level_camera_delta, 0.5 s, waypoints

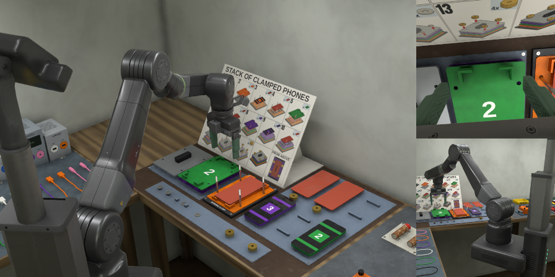R -9 959 1700, 0 100 0, 65 0 -76, 93. Camera 1038, -3 47 88, 100 7 0

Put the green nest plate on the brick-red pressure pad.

R500541499
